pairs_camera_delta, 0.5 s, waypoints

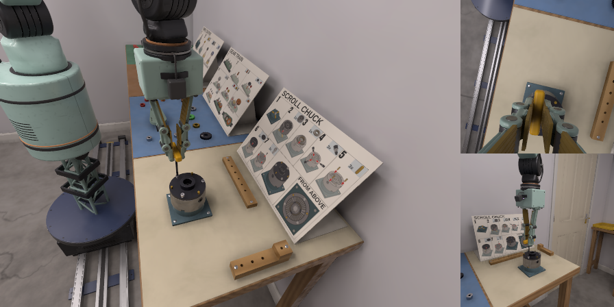R -143 -9 581, -9 78 62, 89 -21 40, 14. Base. Camera 1419, 9 -78 -62

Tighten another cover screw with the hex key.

position x=+0 y=+1 z=+1 rotation rx=-4.3 ry=+37.0 rz=+29.1 grip=-4 | base forward=+0 left=+0 turn_left=+0.0
